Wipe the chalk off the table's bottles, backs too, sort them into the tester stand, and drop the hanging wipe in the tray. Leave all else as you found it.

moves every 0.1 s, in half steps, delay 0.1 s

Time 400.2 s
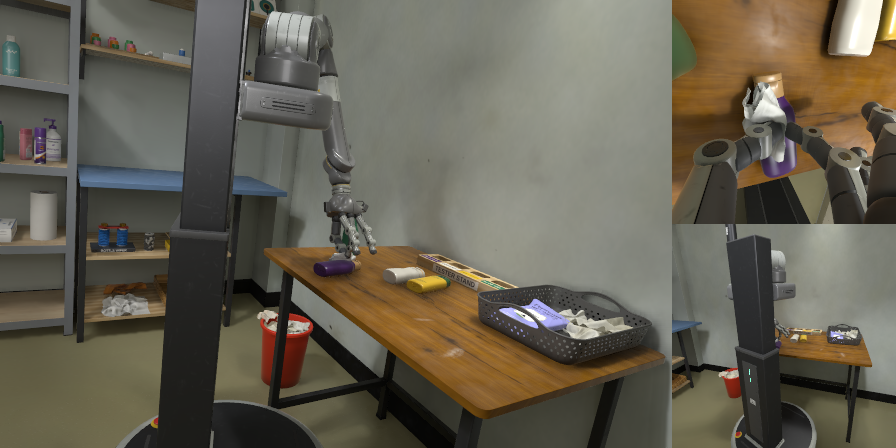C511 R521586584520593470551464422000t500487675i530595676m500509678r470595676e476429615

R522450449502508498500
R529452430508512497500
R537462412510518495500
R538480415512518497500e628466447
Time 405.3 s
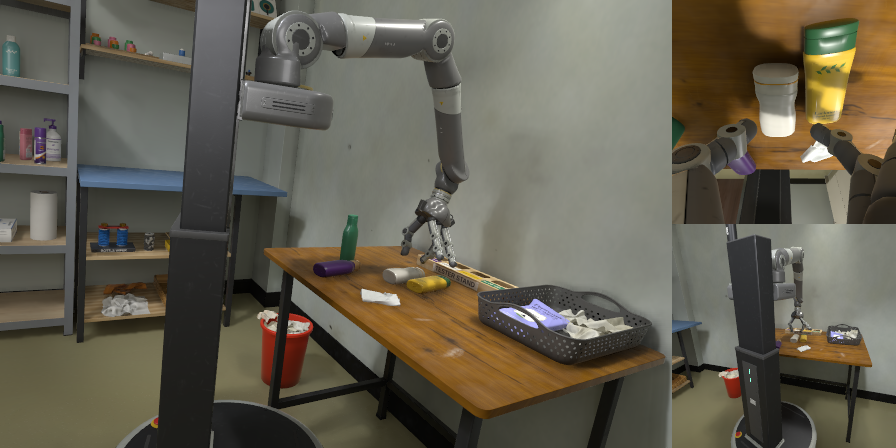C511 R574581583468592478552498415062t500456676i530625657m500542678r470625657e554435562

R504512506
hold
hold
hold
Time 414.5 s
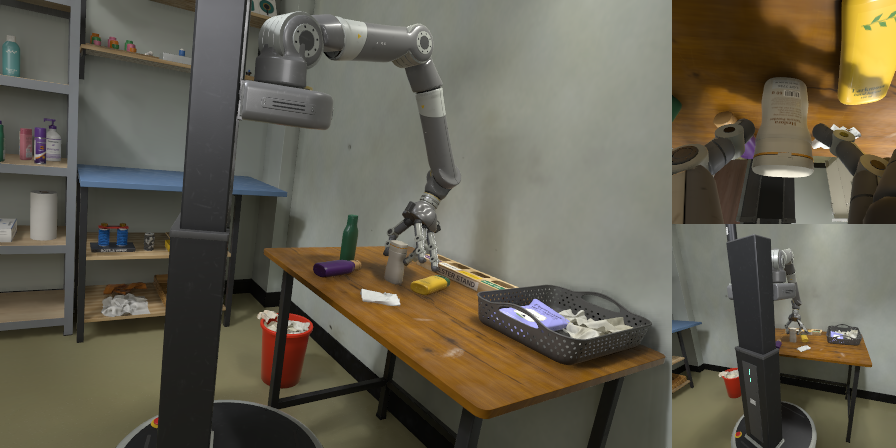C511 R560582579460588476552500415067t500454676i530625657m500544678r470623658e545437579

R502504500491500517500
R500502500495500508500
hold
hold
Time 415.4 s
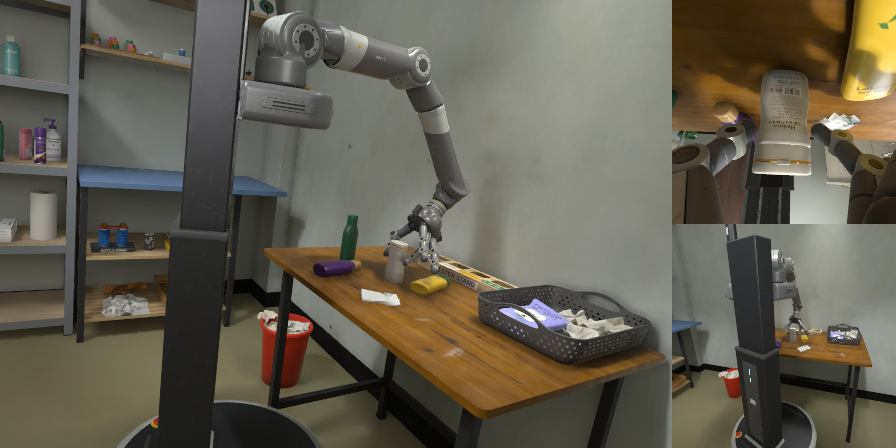C511 R561583579446577466553500415061t500456676i530625657m500541678r470623658e546449579

Rt500505500m500495500
Rt500505500m500495500
Rt500500501m500500501
Rt500507499i500497503m500488498r500499500
Rt500514497i500493506m500477494r500496503
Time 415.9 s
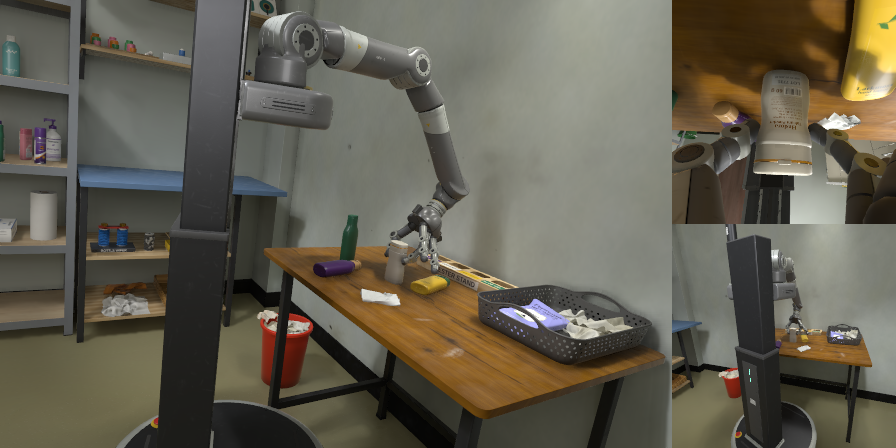C511 R561583579446577466553500415053t500461676i530625657m500537678r470623658e546449579

Rt500520494i500493506m500470490r500493506
R502494504i500492506r500493505
R503484512498502500500t500521494i500492506m500470490r500494504
R508474527498504494500i500492506r500495503
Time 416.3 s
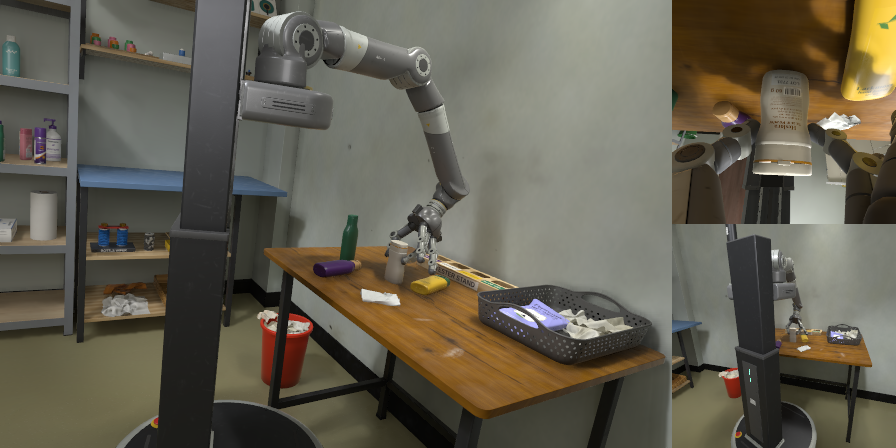C511 R561582579446577466553500415049t500462675i530618663m500535678r470614666e546449579

R513468541503506486500i500492505r500492505
R516472553508506475500i500492505r500492505
R518480559513508463500t500520495i500492505r500492505
R514490555517508457500i500492505r500494503
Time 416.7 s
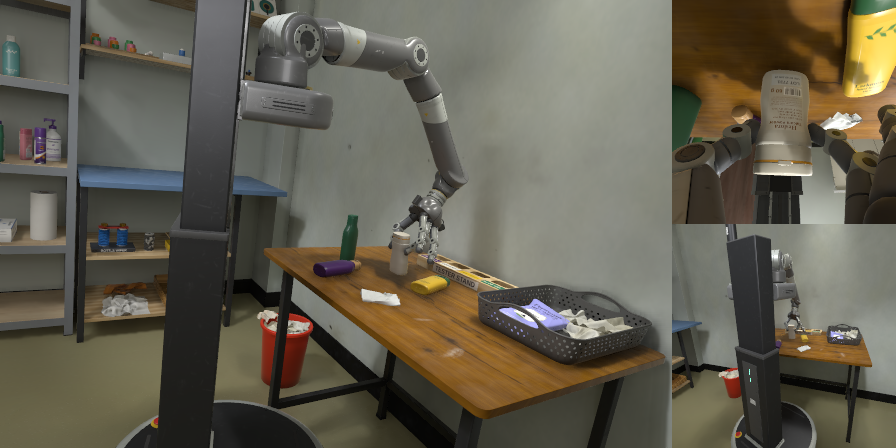C511 R564577588453583470549496413049t500463675i530608670m500535678r470606671e543440582

R511500543519506455500i500492504
R507508537521504455500
R506510533521504455500i500496502r500497501
R506512531521504455500i500496502r500496502
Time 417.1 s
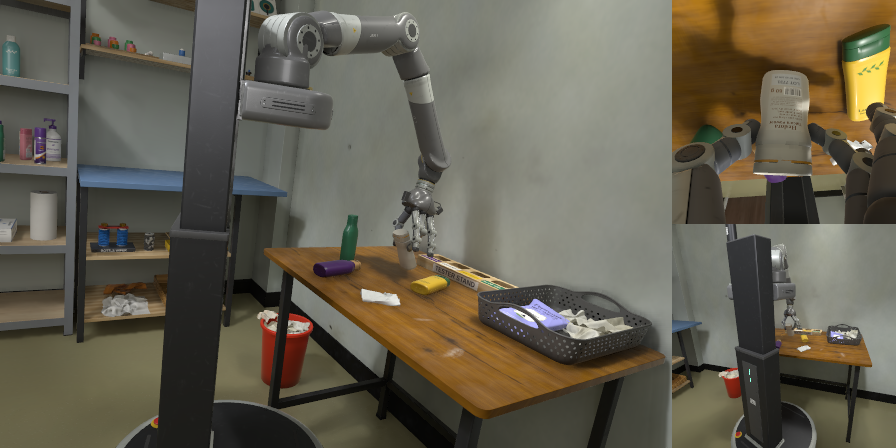C511 R567577599482597485543494410049t500463675i530598675m500535678r470600674e534425587

R504516526523504458500
R502520524523504460500r500497501
R505524520523502460500
R501532518521502461500
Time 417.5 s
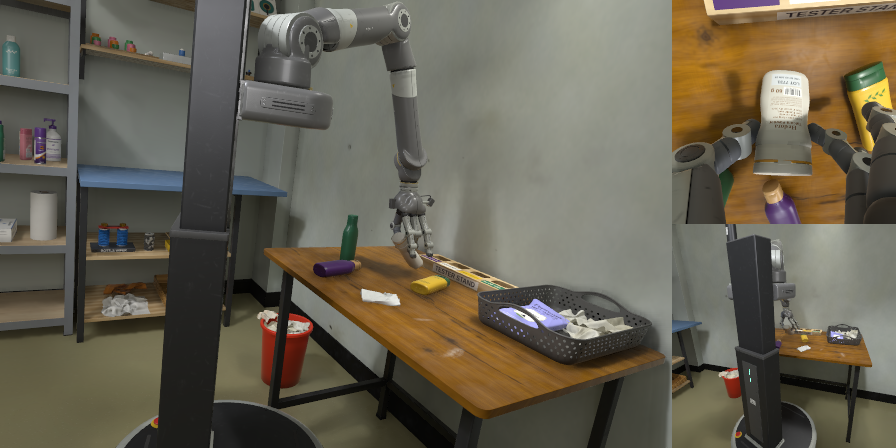C511 R569581605514599501538496408049t500463675i530595676m500535678r470596676e528419590

R497540514518504467500
R493546510514502477500
R492546501507500486500
R490542499504500494500
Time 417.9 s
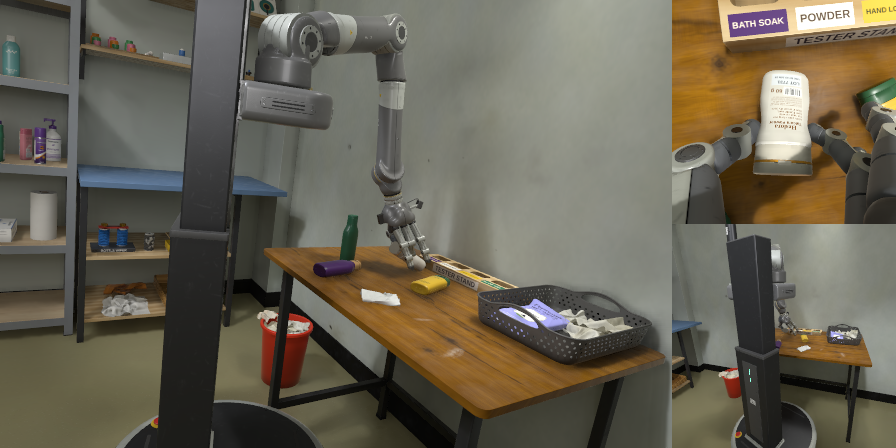C511 R570588609537592514536500407049t500463675i530595677m500535678r470595676e528427593

R490534497502500498500
R492524495
R496516498
R498510498
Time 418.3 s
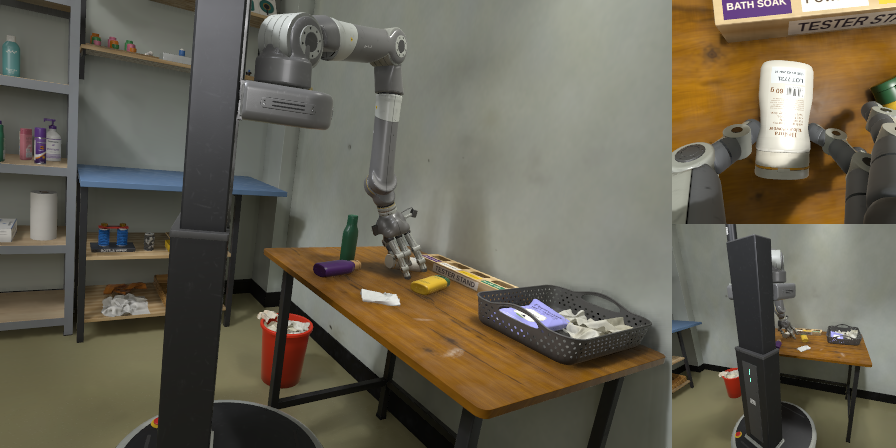C511 R568596609540590515535500407049t500463675i530595677m500535678r470595676e529435594

hold
hold
Rt500516496m500475493
Rt500506499m500490498
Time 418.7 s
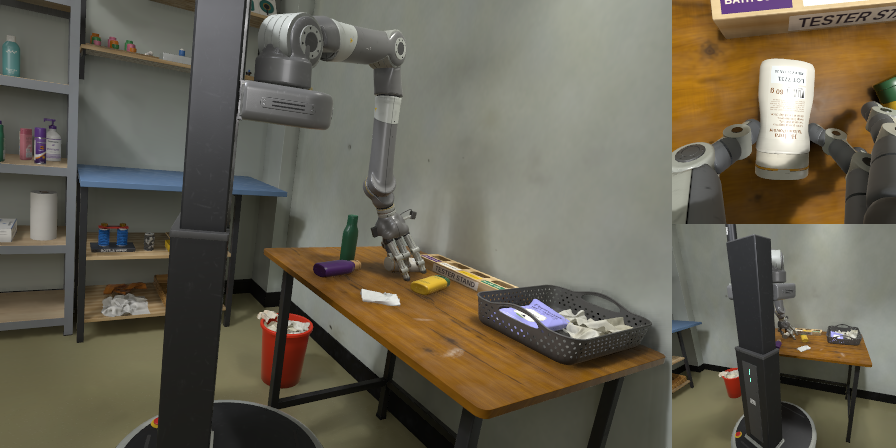C511 R568597609540590515536500407049t500463675i530595677m500535678r470595676e529436595

Rt500499500m500501500
Rt500498500m500502500
Rt500497500m500503500
Rt500496500m500503500
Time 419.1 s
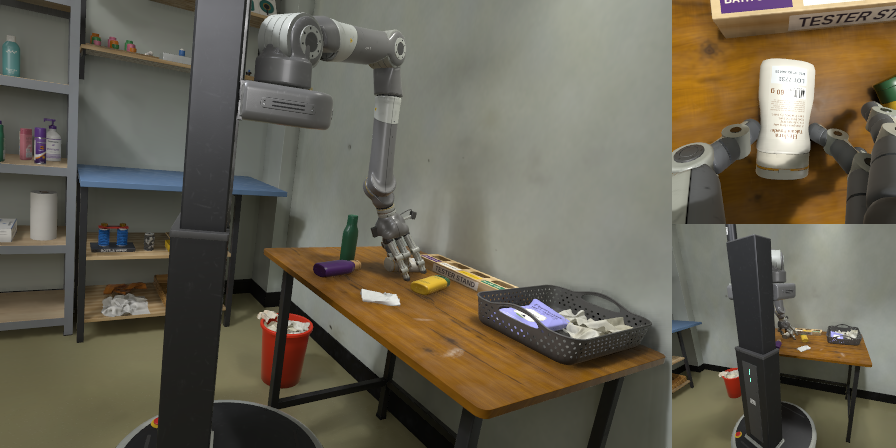C511 R568597609540591515536500407053t500461676i530595677m500537678r470595676e529436595

Rt500492500i500514493m500506500r500511494
R500500500t500494500i500519490r500521488
R500500500t500496500i500518489r500528482
Ri500512491r500519487
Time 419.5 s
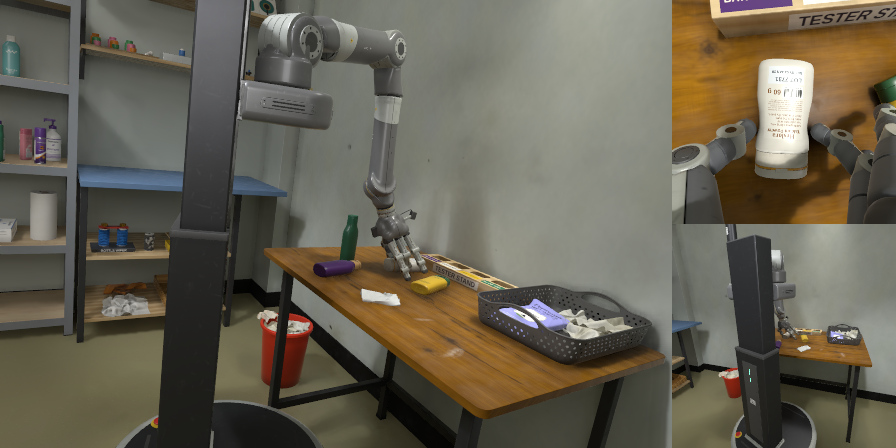C511 R568597609539591515536500407063t500455676i530606671m500542678r470604671e529436595

Ri500510492r500510492
Ri500510492
R500498500i500508494
R498494500r500501499
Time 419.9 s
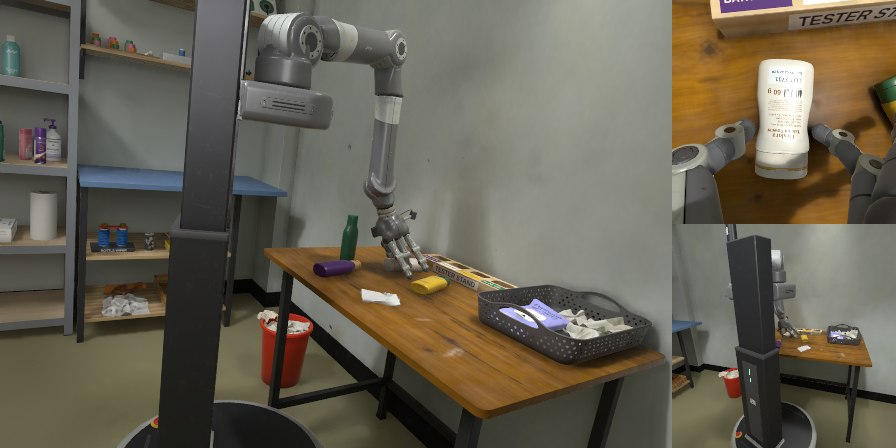C511 R568597609539591515536500407066t500454676i530620661m500544678r470623658e530436594

R494490498
R490478495
R484466495i500502498
R478446492i500502498
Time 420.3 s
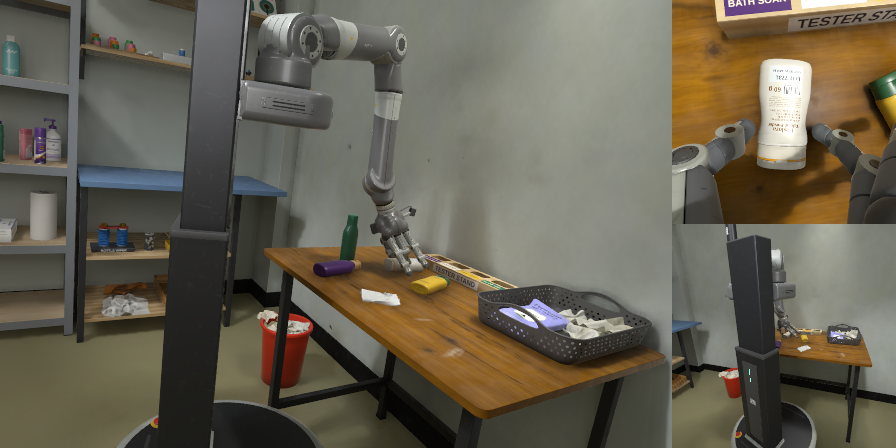C511 R566594608539591515535500407066t500454676i530623659m500544678r470624657e529433594

R473428490500498498500
R467414486498492498500
R459406481498486498500e465408479
R454406477498480500500i500503497e468406468
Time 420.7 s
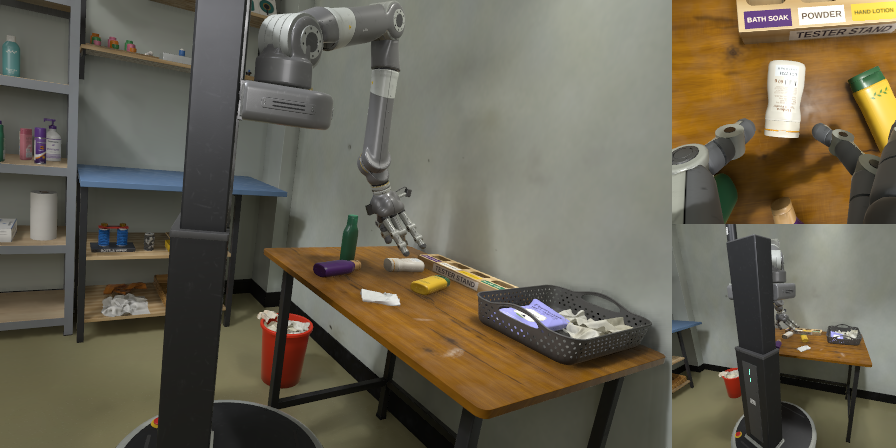C511 R559576605540590516539499408066t500454676i530623659m500544678r470624657e525418592

R446412470498476504500e475406456
R440432468491474513500
R438458467484472523500
R446488472476476532500
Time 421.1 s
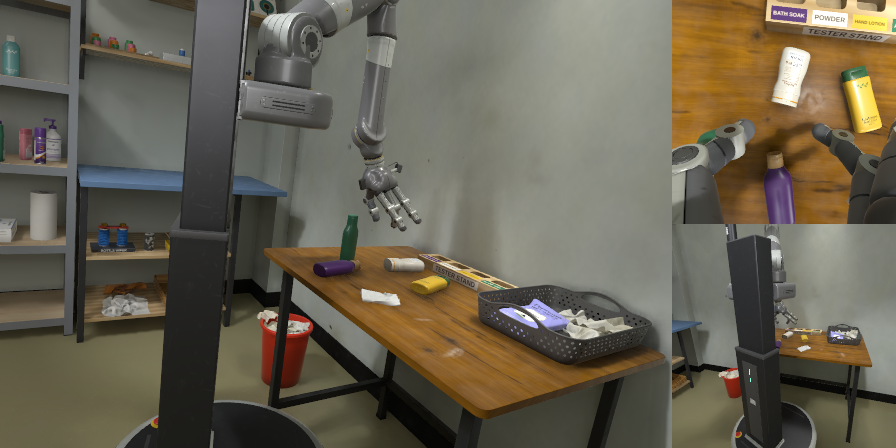C511 R546559599531593519556498417066t500454676i530622659m500544678r470624657e518398583

R456510477469482538500
R461528481467486542500
R463542483463492543500
R467556482461496543500
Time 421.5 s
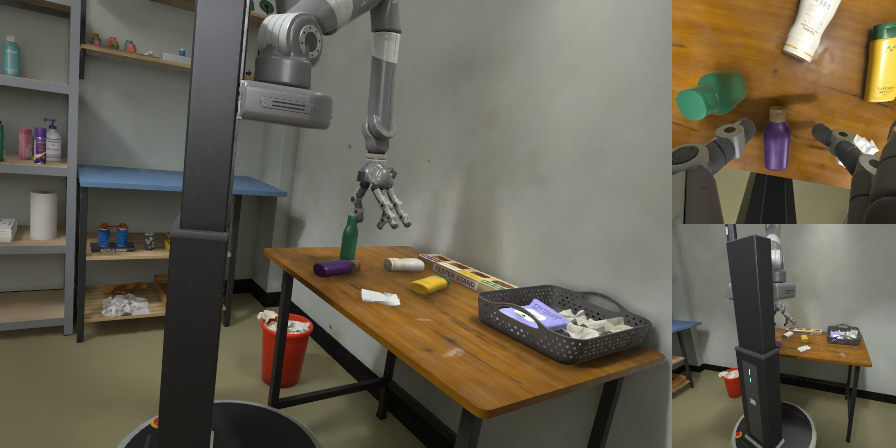C511 R537561594506600503566498425066t500454676i530622659m500544678r470624657e519395581

R467570484461498545500
R469576484463502543500
R473574484469502536500
R479562486480502527500e533596514
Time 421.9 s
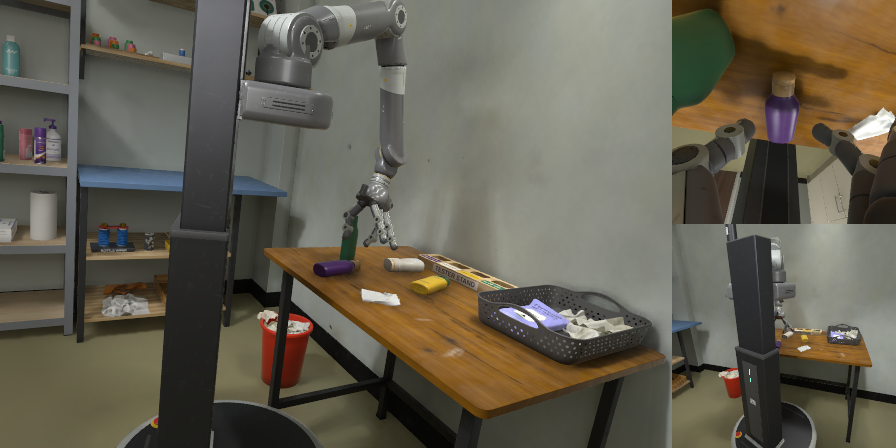C511 R528577590471591472567499426066t500454676i530622659m500544678r470624657e525416590

R485544489489502515500e524570506
R492526493493502508500e512540503
R496510498
hold
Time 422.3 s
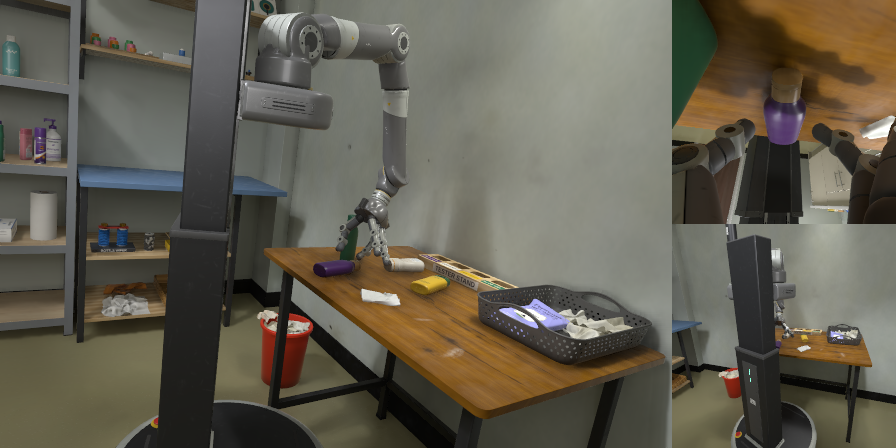C511 R525586587460585465566500425066t500454676i530622659m500544678r470624657e530432593

hold
R500502498t500497500m500503500
R498506498t500492500m500508500
R496508496
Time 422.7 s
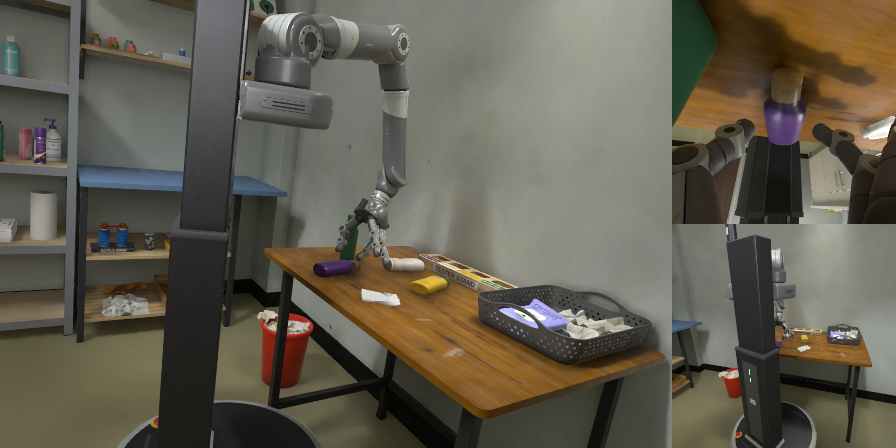C511 R525586587461585465566500425067t500454676i530622659m500544678r470624657e531432593

R496510496
R494514494
R493518491500498500500
R491522489
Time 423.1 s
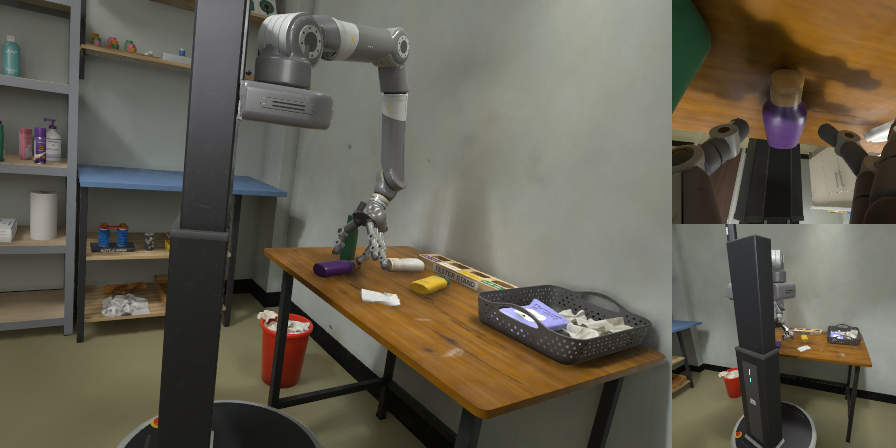C511 R524589586461585465566500425081t500447676i530622659m500551678r470624657e531434593

R489526489
R489528489
R489528489
R491520491
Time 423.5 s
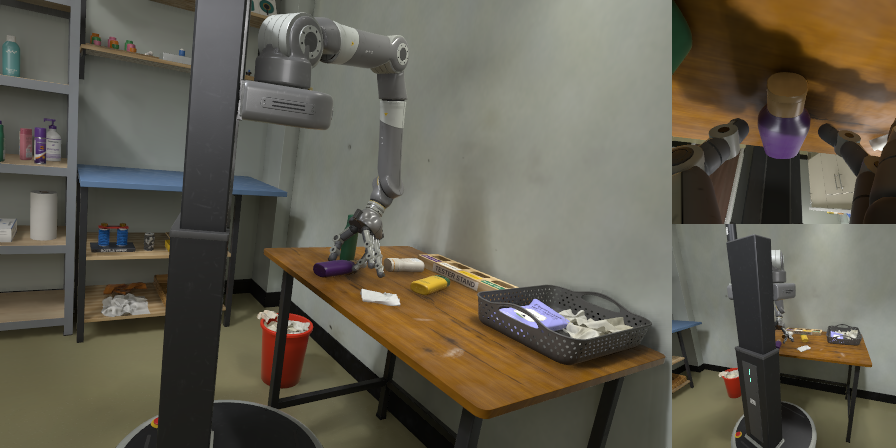C511 R521595584461585464567500426081t500447676i530622659m500551678r470624657e531439594

R492514493
hold
hold
hold
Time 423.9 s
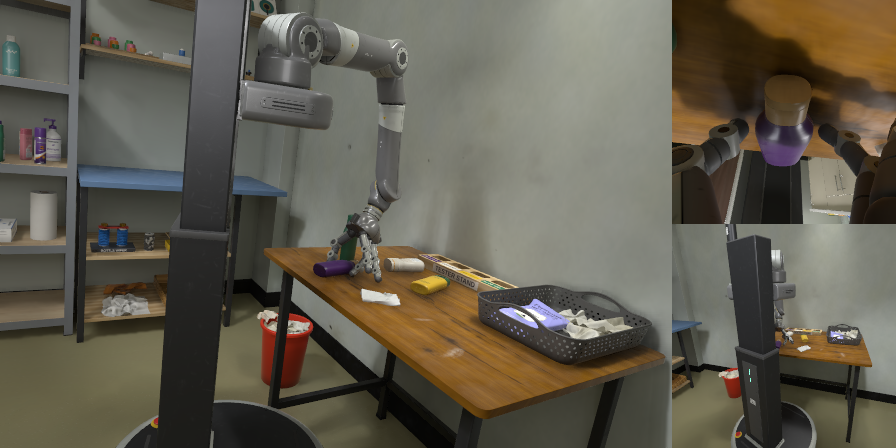C511 R520597583461585464567500426081t500447676i530622659m500551678r470624657e531442594

hold
Rt500505500i500502498m500495500
hold
Rt500505500m500495500
Rt500505500i500503497m500495500
Rt500505500m500495500
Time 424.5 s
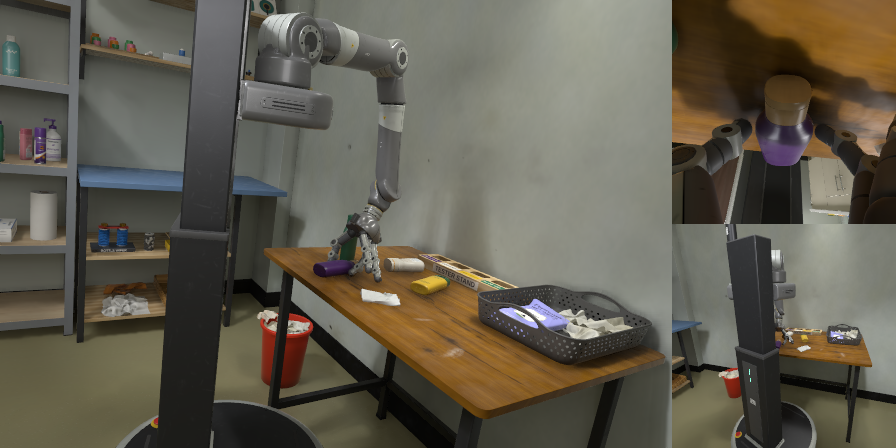C511 R520597583461585465567500426072t500451676i530621660m500547678r470624657e531442594

Rt500505500m500495500
Rt500505500m500495500
Rt500505500m500495500
Rt500505500m500495500
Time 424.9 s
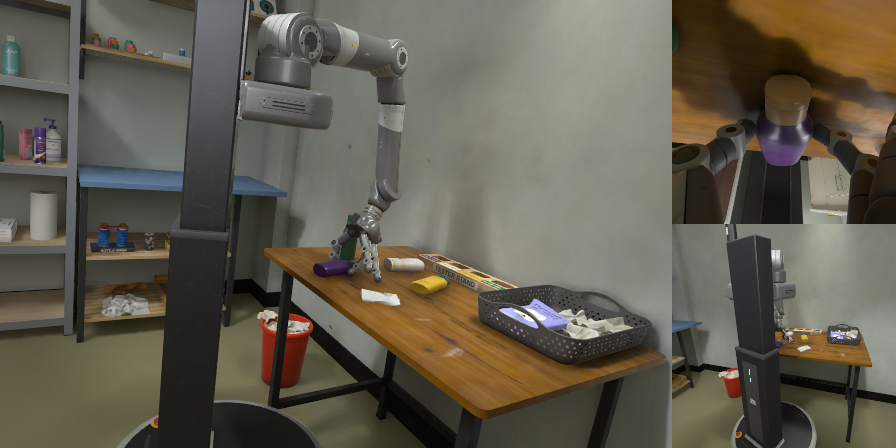C511 R520597583461585465567500426063t500455676i530621660m500542678r470624657e531442594

Rt500503500i500503497m500494499
Rt500510498i500500499m500483496r500494505
Rt500518496i500497503m500472492r500493506
R500494500502500498500t500520495i500494505m500470491r500492506
R502482500504500496500t500521495i500494505m500470492r500492506
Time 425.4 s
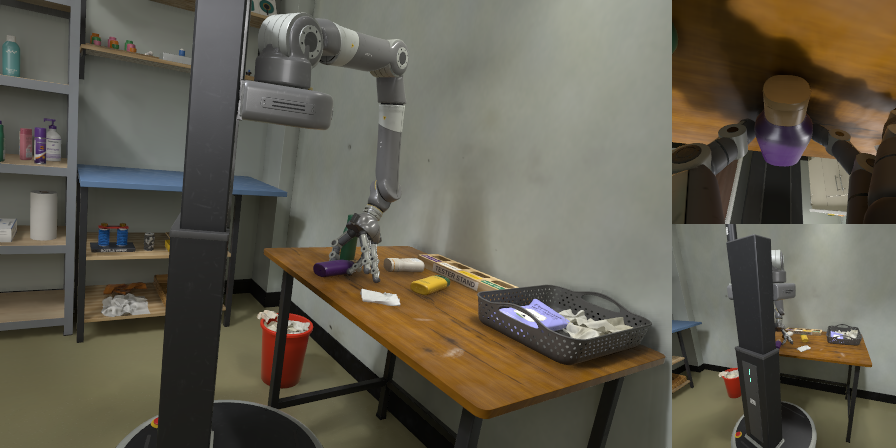C511 R520597583461585465567500426058t500457676i530618663m500539678r470620661e531442594

R508464501509500491500i500493505r500492506
R512450501515500481500i500494504r500492505
R518442503524500472500i500496503r500492505
R524442504531500466500i500495503r500492505
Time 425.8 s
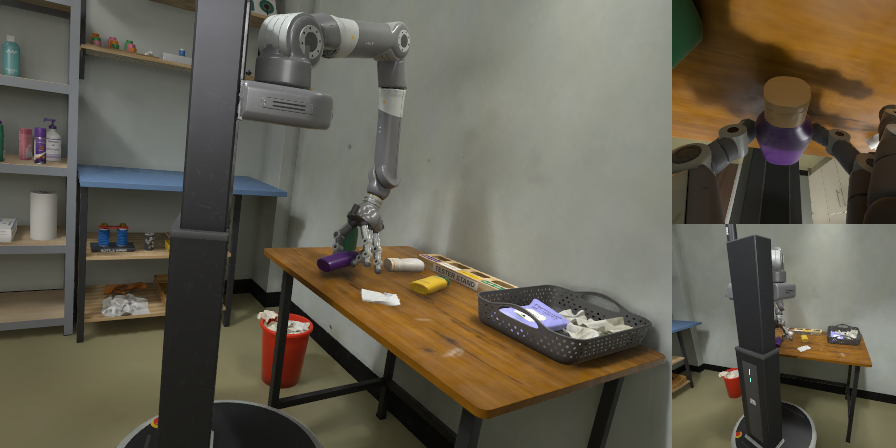C511 R522589583471592473567500426057t500458675i530610669m500539677r470609668e530431592

R528448504533502462500r500492505
R528458504533502462500i500498501r500492505
R528468504533500462500i500497501r500493504
R528476504531500464500
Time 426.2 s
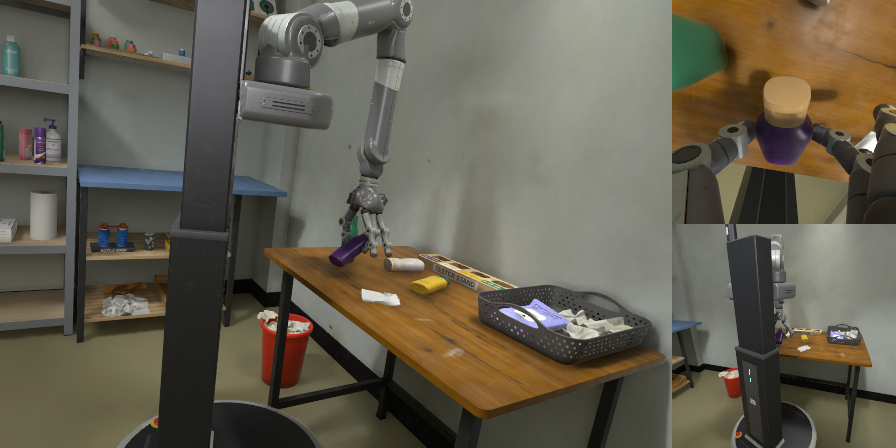C511 R528579585495600495566499425057t500458675i530605672m500539677r470601673e528412585

R528480504531502466500i500496502e515498483
R528484506531502466500i500494503e519514491
R526488506529500466500
R528492506528500468500
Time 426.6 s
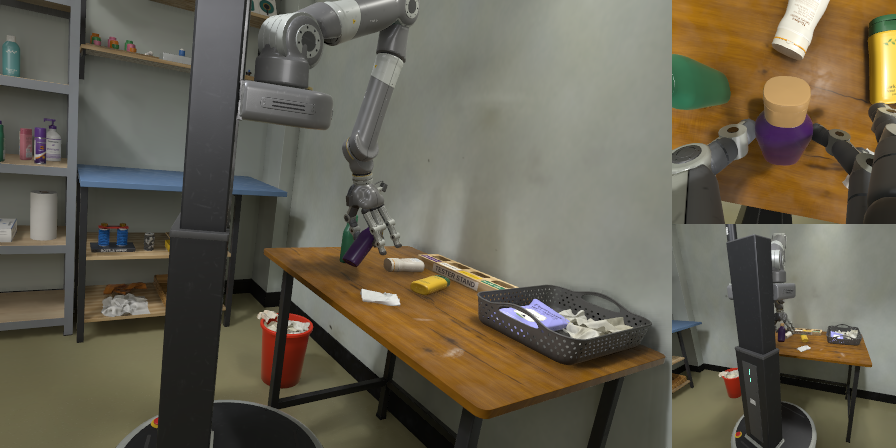C511 R536574586525595520565499424057t500458675i530600674m500538677r470597676e531410581

R528496506528500468500i500496501r500499500
R528502506528500468500
R526504506528502468500
R527510508528502468500i500499501r500498500
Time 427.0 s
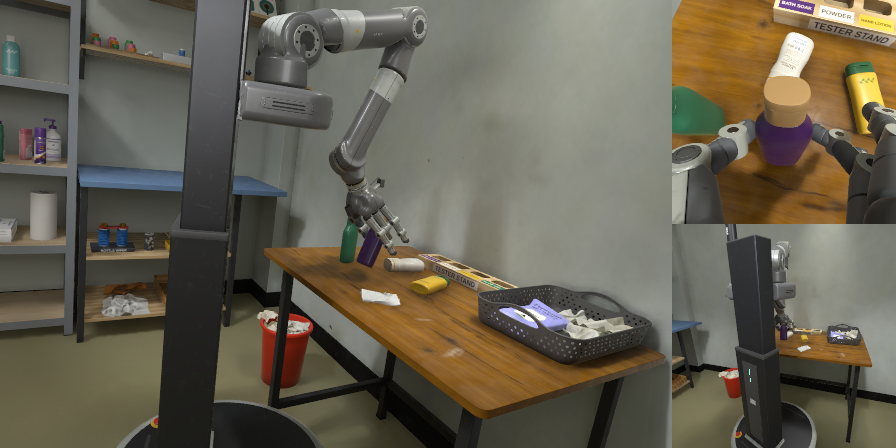C511 R541573588544582536565499424057t500458675i530595676m500538677r470596676e539422580

R530518506530500468500
R528524506528500470500e545630463
R522528504522500478500e530606468
R516528503513500485500
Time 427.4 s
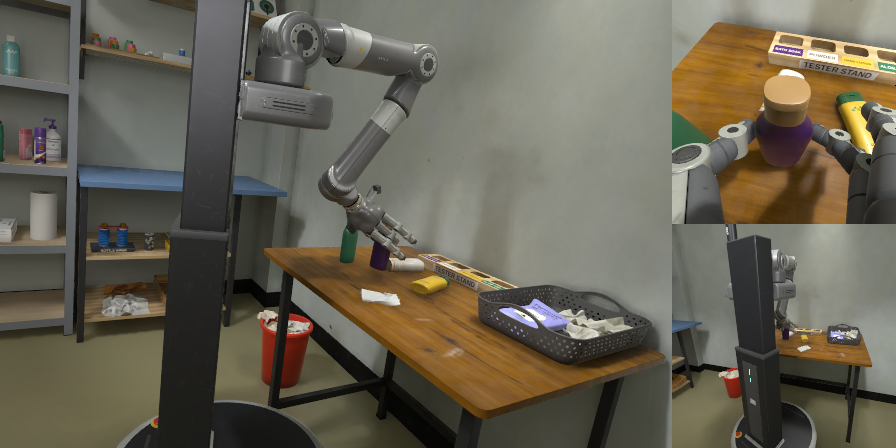C511 R549575590562559552564500424057t500458675i530594677m500538677r470594676e549446575

R510522503507500492500
R504514500
hold
R500502500
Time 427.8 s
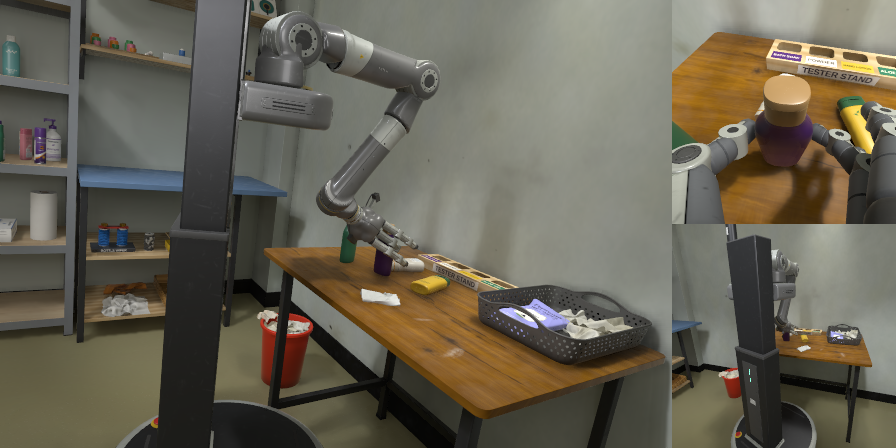C511 R550579590564553555565500424057t500458675i530594677m500538677r470594676e551457572

hold
hold
R500500500500500498500t500513498m500482497
Rt500502500m500497500
Rt500499500m500501500
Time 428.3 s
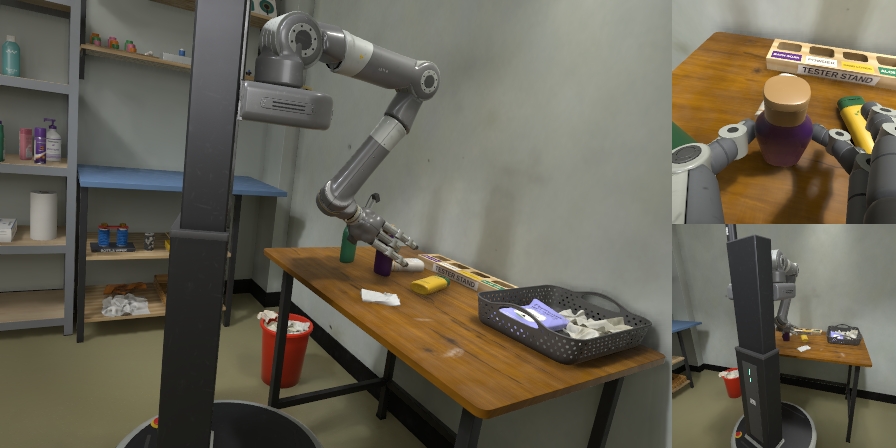C511 R550579590565553555565500424057t500458675i530594677m500539677r470594676e551457571

Rt500497500m500502500
Rt500496500m500502500
Rt500494500i500506497m500506500r500506498
Rt500494500i500517491m500507500r500518491
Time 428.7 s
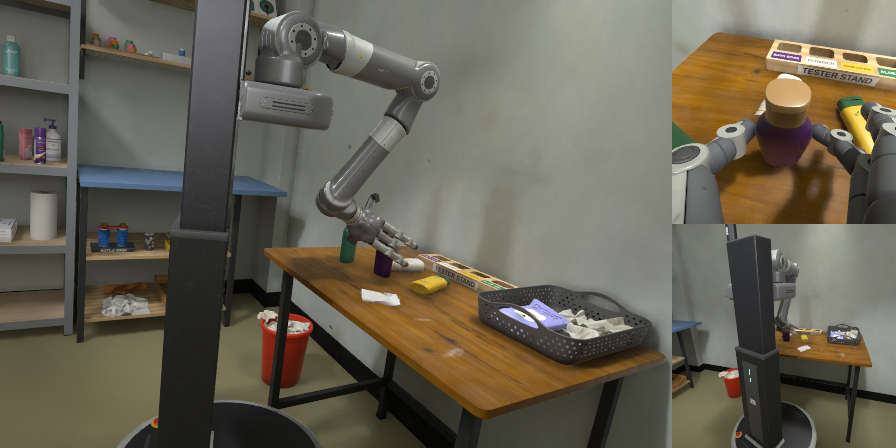C511 R550580590565553555565500424063t500455676i530594677m500542678r470594676e551457571

Ri500517491r500520489
Ri500516490r500518488
Rt500499500i500513490r500514489
Ri500511492r500510492
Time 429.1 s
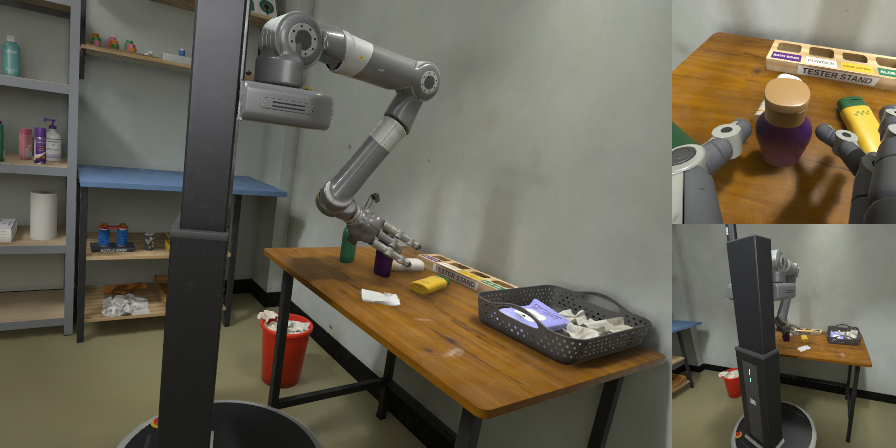C511 R550579590565553555565500424074t500450676i530611668m500548678r470613666e551457571

Ri500509492r500507495
R500498500500500502500
R500498500495500508500
R502498500487500515500i500502499
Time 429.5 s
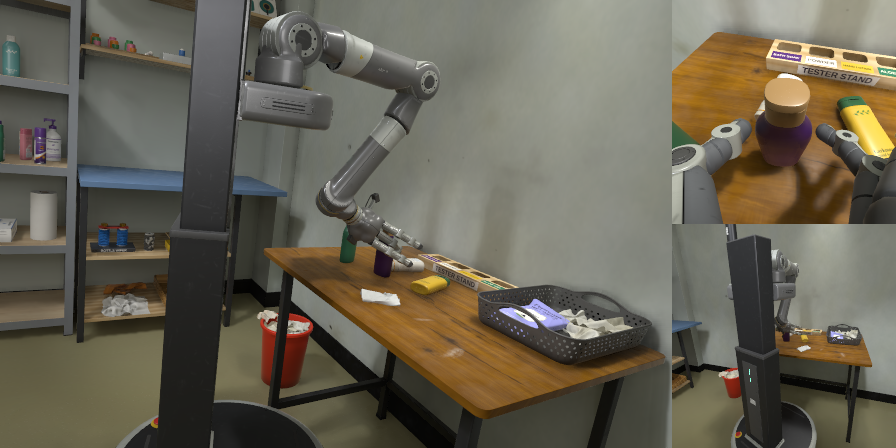C511 R550579590565553555565500424075t500450676i530623658m500548678r470624657e551457571

R502496502480500525500e462410547
R502496504476500530500
R502496502474500530500
R502496502474500530500
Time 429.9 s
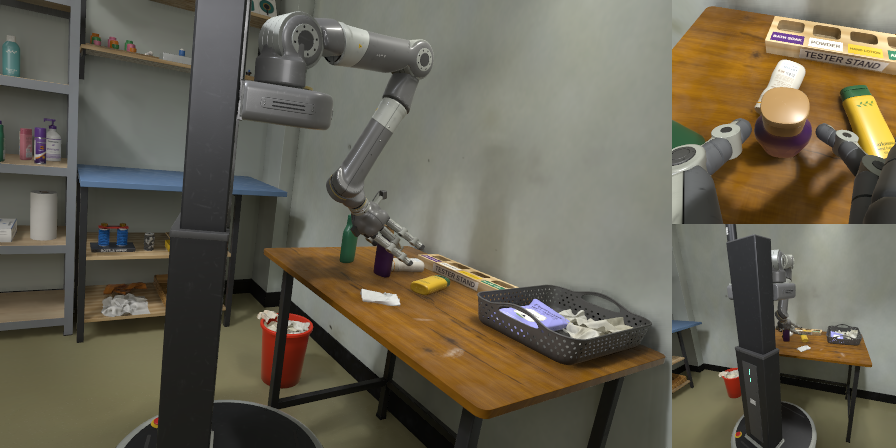C511 R551579591555569547565501424075t500450676i530625657m500548678r470624657e545440579

R504494502474500532500e459408511
R504496504474500532500
R504496504474500530500
R506496502474500530500
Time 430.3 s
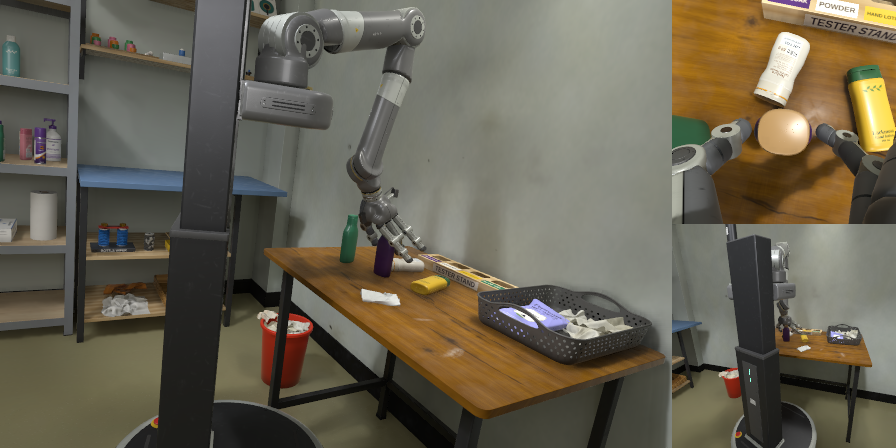C511 R551579591536587532564502423075t500450676i530625657m500548678r470624657e537421582

R506498502474500532500
R506498504474500532500
R506498504472500532500
R506500504472500532500
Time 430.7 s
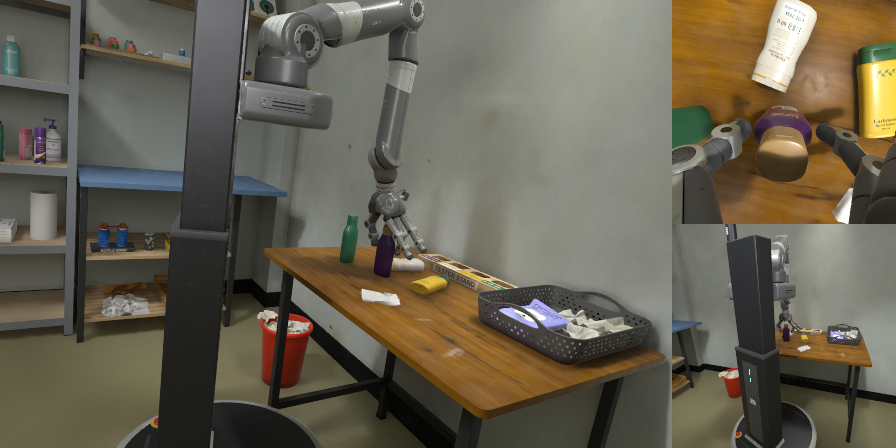C511 R552579591515598514563501423075t500450676i530625657m500548678r470624657e536413578

R508500507471500534500
R508500507473500534500
R506502504473500534500
R504504504471500534500
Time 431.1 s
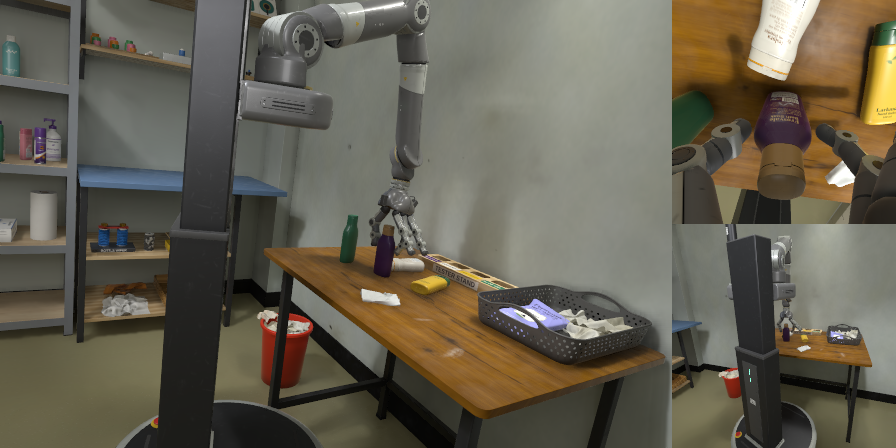C511 R552579592490599493563501423075t500450676i530625657m500548678r470624657e539415576

R506504504469500536500e523574510
R506504504469500536500
R504506502471500534500r500500499
R502506502476500530500
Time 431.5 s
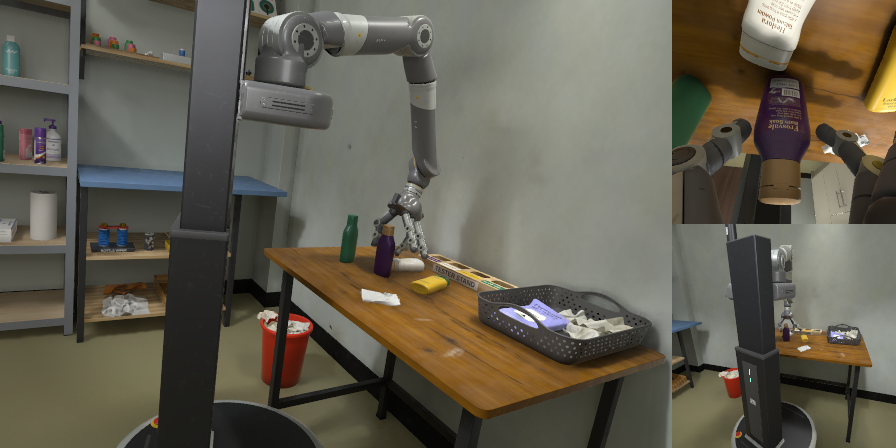C511 R553579592465589472563500422075t500450676i530625657m500548678r470624657e544430578

R500504502480500523500r500501499
R500502500489500513500
R498502500496500506500
hold
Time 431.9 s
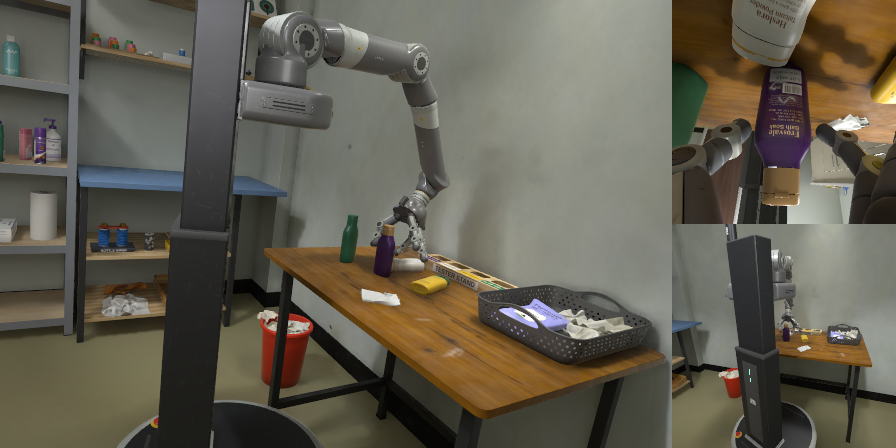C511 R553580592451577460563500422075t500450676i530625657m500548678r470625656e544446581

hold
hold
Rt500505500m500495500
hold
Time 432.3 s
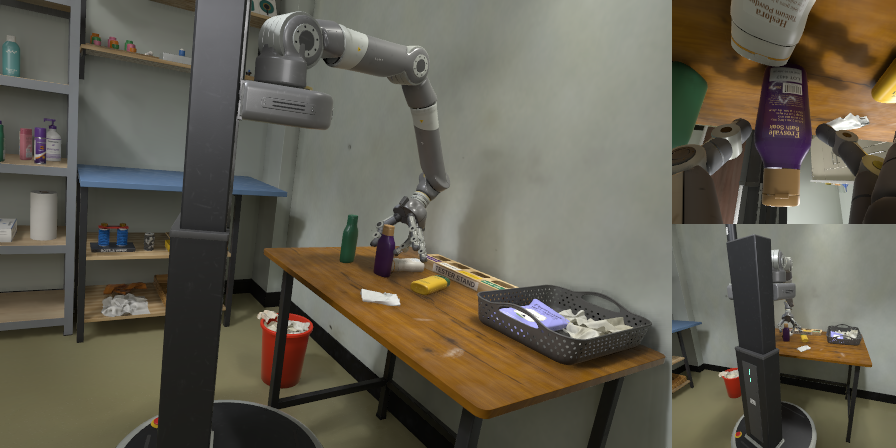C511 R553580592450577460563500422075t500450676i530625657m500548678r470625657e544447581

Rt500505500m500495500
Rt500505500m500495500
Rt500505500m500495500
Rt500505500m500495500
